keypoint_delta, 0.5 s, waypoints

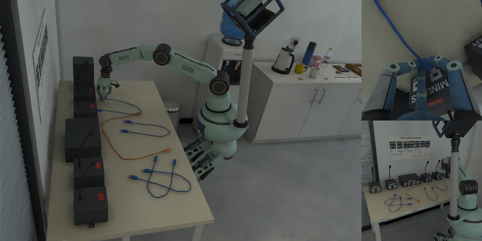R -351 1024 1742, -6 100 -7, -77 -9 -63, 10, tips 0 -11 144, 20 10 146, -5 2 144. Base. Camera 1821, 8 54 84, 99 -14 0

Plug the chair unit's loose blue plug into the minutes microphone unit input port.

R497499500490499489502500507t501507496i480487488m512503494 B500500500
